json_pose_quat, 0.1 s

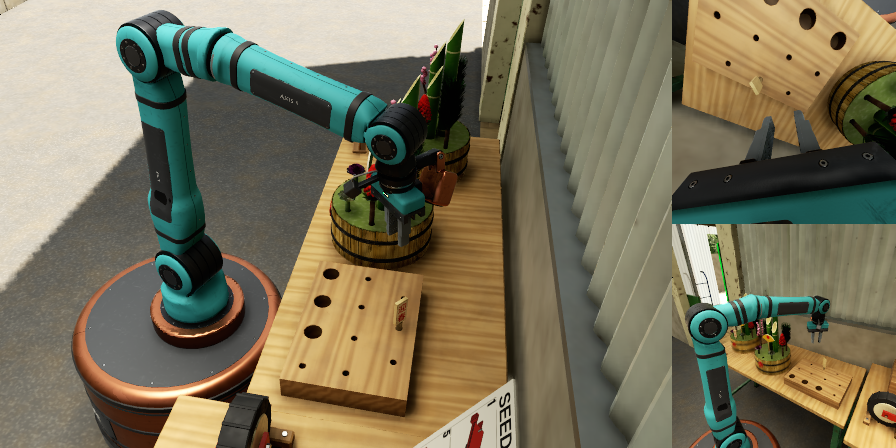R 587 -260 251, 7 5 -100, -54 84 0, 29. Camera 525 -1152 971, -5 79 -62, 100 6 0
{"arm": {"position": [0.587, -0.260, 0.251], "rotation": [0.042, -0.280, 0.959, 0.013], "gripper": 0.029}}

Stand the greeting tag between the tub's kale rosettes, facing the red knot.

{"arm": {"position": [0.599, -0.307, 0.210], "rotation": [0.004, -0.351, 0.937, 0.002]}}
